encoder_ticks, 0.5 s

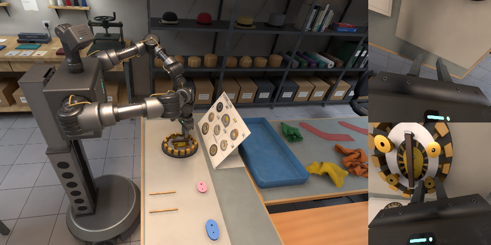R joints 94 -1 -110 67 -73 12 142, 584 -40 73, 0 0 -100, -29 96 0, 25. L joints 109 18 -123 91 -63 18 -98, 569 180 126, 0 0 -100, -99 -17 0, 35. Torso joints 734. Base. Camera 328 -964 904, 20 77 -61, 98 -20 7
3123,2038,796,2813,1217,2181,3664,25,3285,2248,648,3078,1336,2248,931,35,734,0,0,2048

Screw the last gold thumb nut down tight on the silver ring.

3122,2037,796,2810,1217,2182,3668,40,3284,2247,647,3078,1336,2248,931,35,734,0,0,2048
